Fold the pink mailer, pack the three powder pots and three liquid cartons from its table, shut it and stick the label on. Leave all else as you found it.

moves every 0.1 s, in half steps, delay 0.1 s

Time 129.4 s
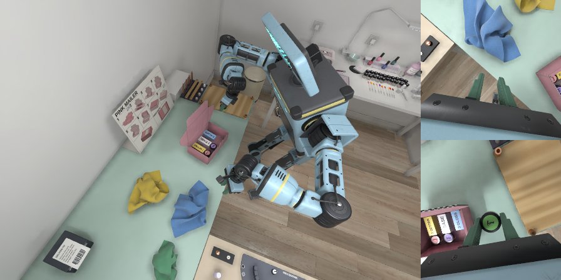C556 R536725462480597514556499583040e537668534 L531723337473596496485500599030e612668300

R479524371499502502500
R467528378
R469544401
R475554428
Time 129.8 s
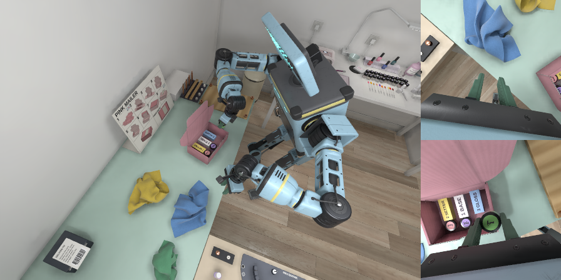C556 R532731435479597515557499582040e531671505 L531723337473596496485500599030e612668300

R485540460
R492518485
R496506499
hold
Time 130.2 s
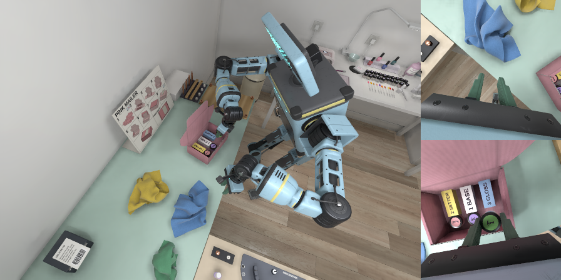C556 R529738428479597515556500583040e532677495 L531723337473596496485500599030e612668300

hold
hold
R503528497e501510496
R508556494e503526490
R508570494e503534488
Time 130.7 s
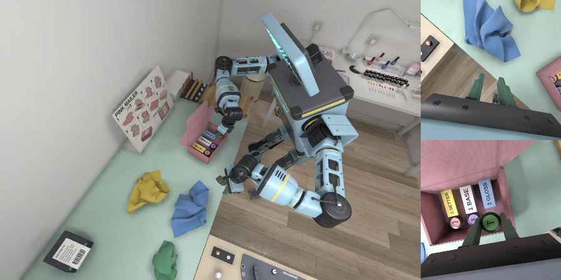C556 R529740428479597515556500583040e532678494 L531723337473596496485500599030e612668300

R505566497
R499546502
R495526503
R494518505
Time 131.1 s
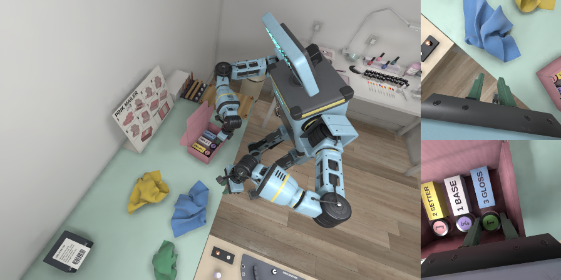C556 R530754427479597515556500583040e533685493 L531724337473596496485500599030e612668300

R494516505
hold
R500502500
hold
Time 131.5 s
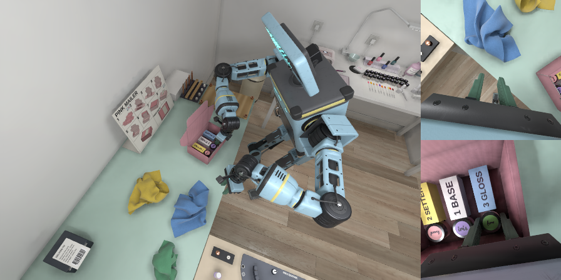C556 R529757428479597515556500583040e533687493 L531723337473596496485500599030e612668300

hold
R500500500500500500514
R500500500500500500508
hold
hold
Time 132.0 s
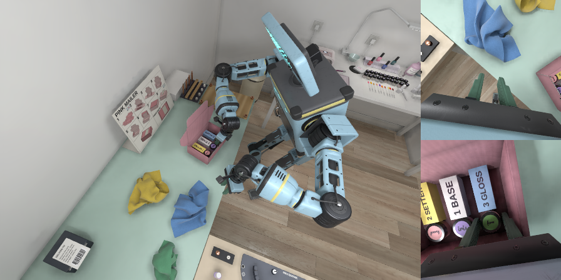C556 R529757428479597515556500583054e533687493 L531723337473596496485500599030e612668300

hold
hold
R500500500500500500504
hold
R500472500
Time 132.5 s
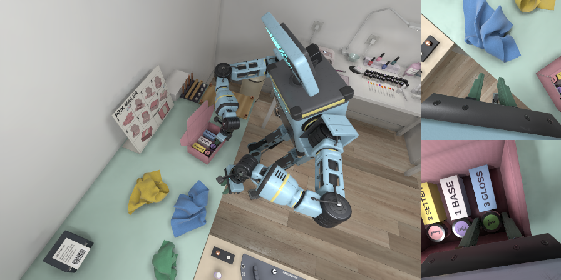C556 R529757428479597515556500583048e533687493 L531723337473596496485500599030e612668300

R498420501e494452507
R495386509500496500500e492432521
R495384524499488498500e494434542
R492408554495472494500e497450580
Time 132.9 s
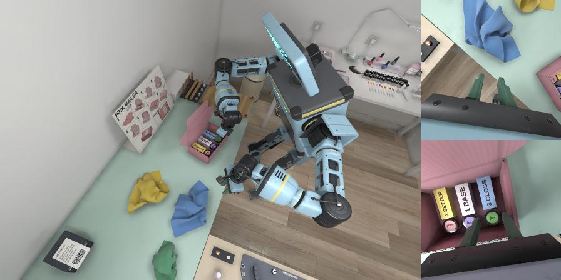C556 R529742428478597514555500583048e532678495 L531723337473596496485500599030e612668300

R486442590492452493500e506468629
R486466613490440493500e522484661
R486472619490438493500
R488472619490436491500
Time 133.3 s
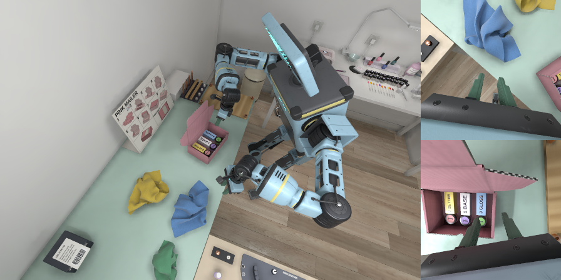C556 R527727446480598501526504596048e533670521 L531723337473596496485500599030e612668300

R488472618490436491500
R487472617490438491500
R489474616490438491500
R489472616490438491500
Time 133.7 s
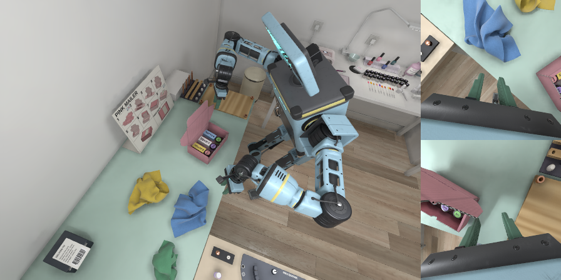C556 R524721471489598486480512597048e548671553 L531723337473596496485500599030e612668300

R489472616490438491500e579494573
R493476596492448493500e559498548
R496488551495472496500e527500521
R499498512
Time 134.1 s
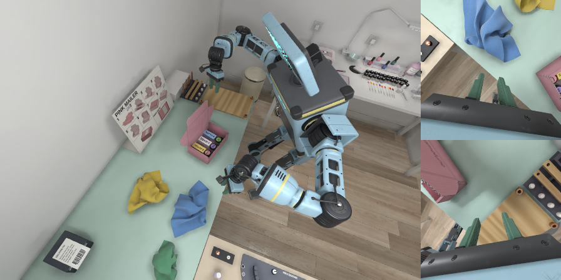C556 R522715495503597476442521578048e564671570 L531723337473596496485500599030e612668300

hold
hold
hold
hold
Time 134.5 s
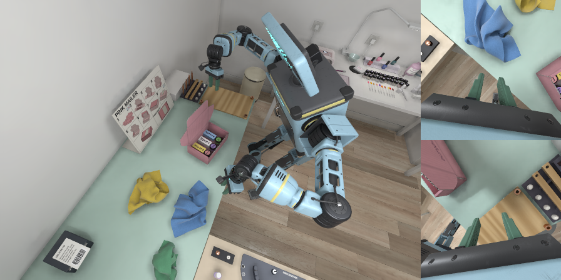C556 R522715497504597475439522576048e565671571 L531723337473596496485500599030e612668300

R500500500 B500501499
B500503497
B500506494
B499510491
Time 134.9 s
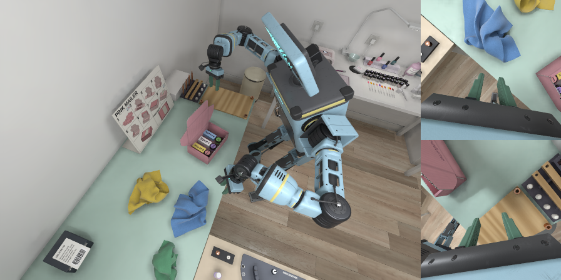C556 R522715497504597476440522577048e566671570 L531723337473596496485500599030e612668300

B499513489
B499515486
B499517484
B500520481
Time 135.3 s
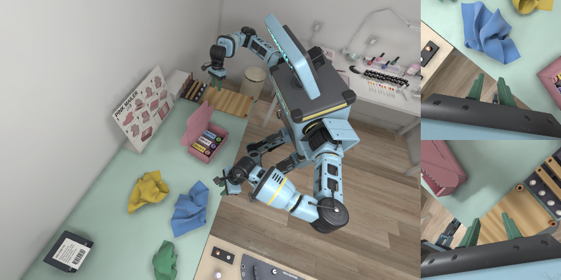C556 R526715495503597475442522579048e571671568 L528723335473596497489500599030e608668296

B500523479
B499525476
B499527475
B499529473
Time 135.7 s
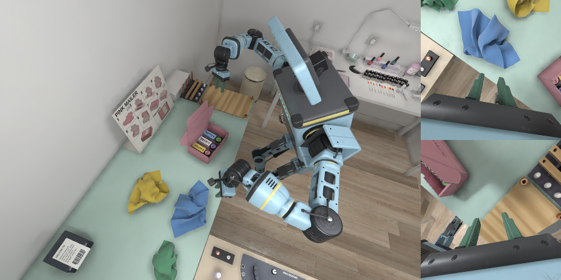C556 R531715493501597475448522583048e581671563 L523724333473596499496500600030e600668289

B499531471
B499532469
B499534468
B499536467
